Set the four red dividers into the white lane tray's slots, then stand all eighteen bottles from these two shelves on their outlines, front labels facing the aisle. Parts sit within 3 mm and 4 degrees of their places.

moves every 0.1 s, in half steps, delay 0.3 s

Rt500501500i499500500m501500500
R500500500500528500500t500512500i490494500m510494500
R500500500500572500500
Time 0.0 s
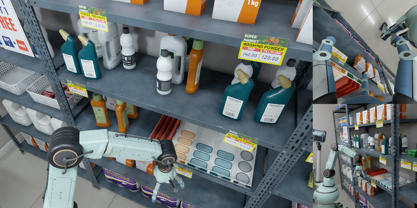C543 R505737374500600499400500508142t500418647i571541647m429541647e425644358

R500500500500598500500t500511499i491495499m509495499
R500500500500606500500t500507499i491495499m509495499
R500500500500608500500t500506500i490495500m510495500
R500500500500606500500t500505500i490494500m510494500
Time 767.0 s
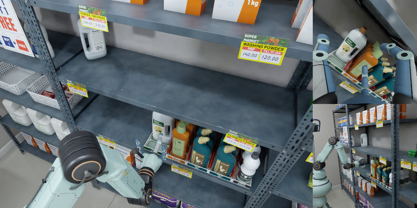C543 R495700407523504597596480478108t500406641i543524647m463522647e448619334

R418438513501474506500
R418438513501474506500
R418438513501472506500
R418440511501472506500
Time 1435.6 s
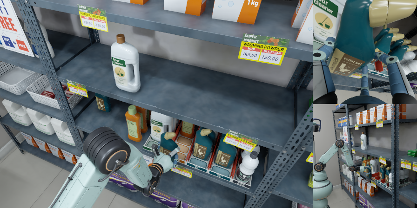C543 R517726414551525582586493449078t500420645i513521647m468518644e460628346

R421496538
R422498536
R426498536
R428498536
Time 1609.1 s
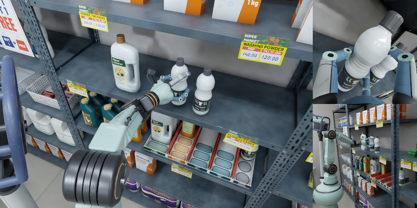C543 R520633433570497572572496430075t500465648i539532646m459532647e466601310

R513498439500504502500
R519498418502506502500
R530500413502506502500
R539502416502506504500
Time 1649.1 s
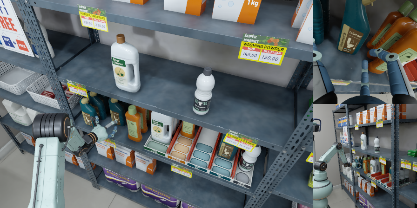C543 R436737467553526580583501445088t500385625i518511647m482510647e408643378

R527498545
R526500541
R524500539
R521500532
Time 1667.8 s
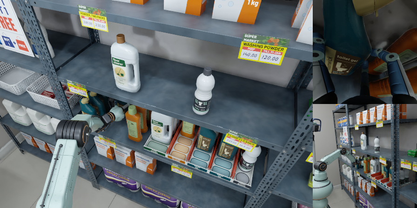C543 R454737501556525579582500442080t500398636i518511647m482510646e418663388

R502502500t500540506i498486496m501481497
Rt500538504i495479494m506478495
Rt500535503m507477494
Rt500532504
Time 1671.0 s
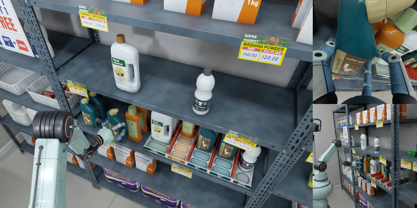C543 R447729452554526580583500444074t500423646i519521648m482523648e415633371

R588496447
R584494453
R577496458
R573498462
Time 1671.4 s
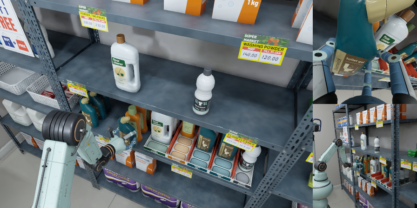C543 R465728439553526581583500445074t500423646i519521648m482523648e426629366

R572496466
R572496466
R574496464
R577498462
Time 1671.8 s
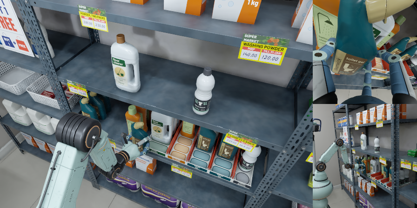C543 R482728430553526580583500445074t500423646i519521648m482523648e438628361

R579498462
R579498462
R577498462502498502500
R577498462
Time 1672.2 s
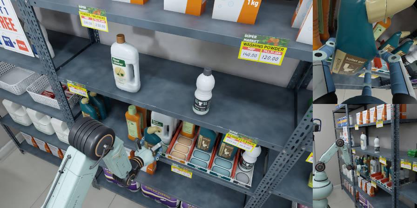C543 R498728422553526580583500445074t500423646i519521648m482523648e449628355

R579498462500500500500
R581496461
R583496461
R585498459
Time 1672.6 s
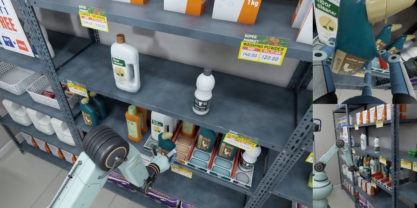C543 R516728413552526581584500446074t500423646i519521648m482523648e460629348

R585498459
R585496459
R587496459
R589496459502498500500
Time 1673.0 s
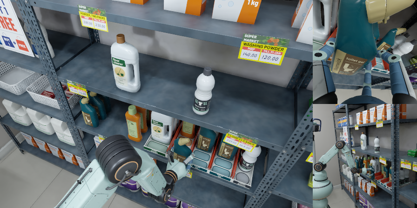C543 R535728404553527581584500445074t500423646i519521648m482523648e470631340

R589498461
R586496465
R583494473
R576494482500502500500
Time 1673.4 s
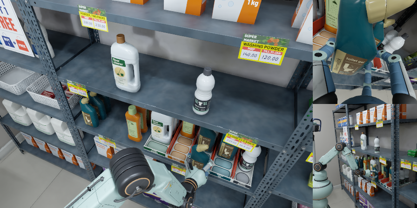C543 R554728395552526581584500446074t500423646i519521648m482523648e479636333

R567496495
R557494510
R550492526502504500500
R544490541
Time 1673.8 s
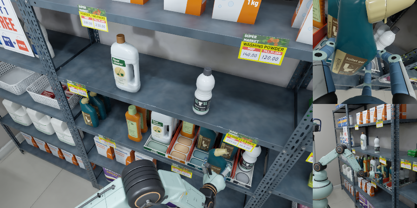C543 R572727390552527581584499446074t500423646i519521648m482523648e486642327

R536488554
R527490561500504502500
R520506557
R515526546
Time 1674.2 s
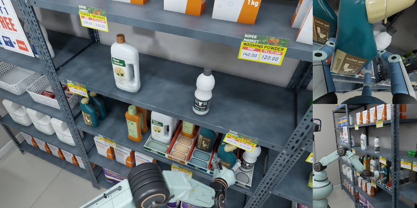C543 R584726397553526580583499445074t500423646i519521648m482523648e490649329

R512534536
R509530527
R502514514
hold
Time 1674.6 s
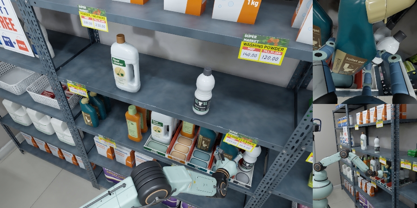C543 R589730408555527579582500443074t500423646i519521648m482523648e491656335

hold
hold
hold
hold
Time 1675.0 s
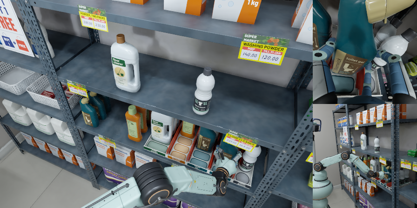C543 R590733411555527579582500443074t500423646i519521648m482523648e493661337

hold
hold
hold
hold
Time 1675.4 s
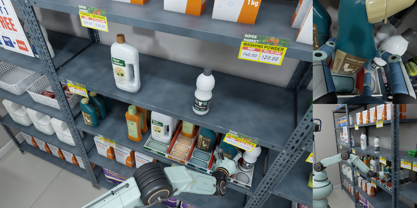C543 R590733411555527579582500443074t500423646i519521648m482523648e493661337

hold
R502502504502496500500
R505506509
R505510509500498500500
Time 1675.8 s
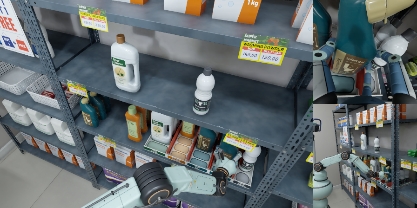C543 R590733411555527579582500443074t500423646i519521648m482523648e493661337

R501508506500498500500
R500504502
hold
hold
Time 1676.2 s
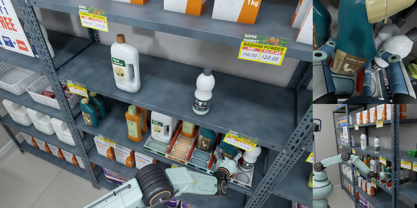C543 R591735413553527580584499445074t500423646i519521648m482523648e494664337

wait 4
R500500500
hold
R500500498
R500500498
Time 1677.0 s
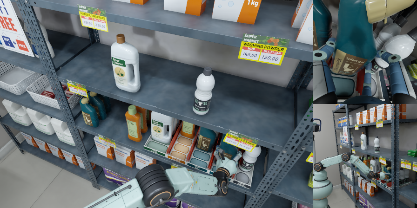C543 R591735413553527581584499445074t500423646i519521648m482523648e494665338

hold
hold
Rt500493499i515509500m487508500
Rt500494500i515508501m487506500
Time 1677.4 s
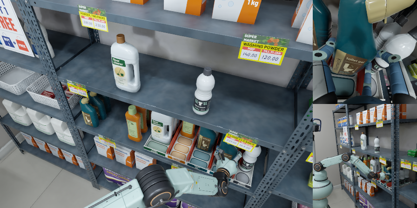C543 R591736413553527581584499445074t500423646i520521648m482523648e494666338

Ri516508501m487505500
R500504500t500493498i516508499m486507499
R500504500t500490496i507504500m494503500
Rt500488495i502501500m499501500
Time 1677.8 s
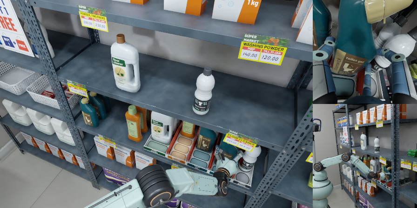C543 R591736413553527581584499445092t500417646i530527649m473527648e494666338

Rt500490495i500496499m500495500
Rt500496497i501494498m499493499
Rt500501500i503495498m497493499
Rt500503501i503497499
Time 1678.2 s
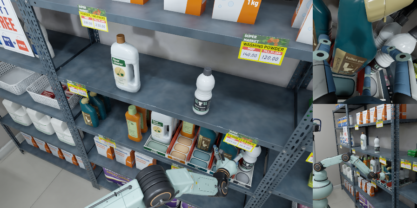C543 R591736413553527581584500445111t500406641i539531649m466530648e494666338

Rt500503502
Rm498497499
R500498498m498496499
R496496479m497495498
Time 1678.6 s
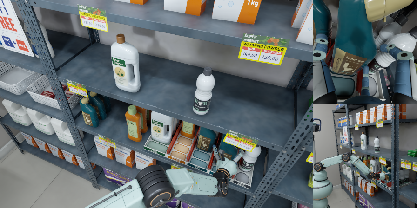C543 R591736413553527581584500445108t500406641i541525647m464523647e494666338

R490494463t500499500
R484494458m500500499
R482498462m501503501
R488500479
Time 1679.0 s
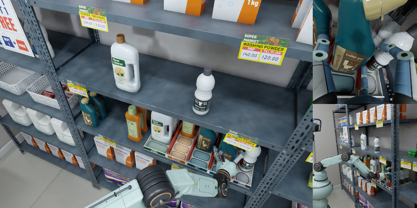C543 R590735410553527581584500445107t500407642i542525647m461519646e494665337

Rt500501500m501502501
R500500500
hold
hold
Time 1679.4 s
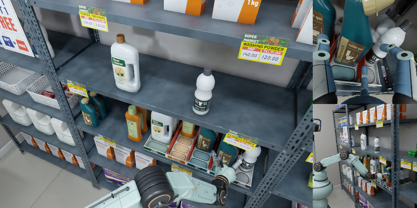C543 R587735403553527581584500445108t500406642i542525647m462521646e494660333

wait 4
R502500500
hold
hold
hold
R477500506
